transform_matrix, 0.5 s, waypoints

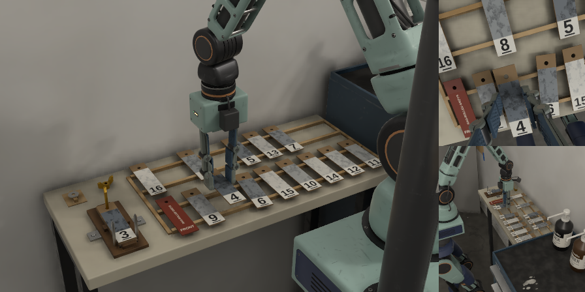R 440 100 62, 0 -1 -100, 0 -100 1, 35. Base. Camera -452 579 738, 76 -41 -51, -48 -88 -1
matrix: 1.000 0.001 0.004 0.440 0.001 -1.000 -0.006 0.100 0.004 0.006 -1.000 0.062; gripper: 0.035
base: 0.000 0.000 0.000

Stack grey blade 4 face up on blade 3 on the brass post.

matrix: 1.000 -0.007 -0.003 0.461 -0.007 -1.000 -0.005 0.259 -0.003 0.005 -1.000 0.103; gripper: 0.026
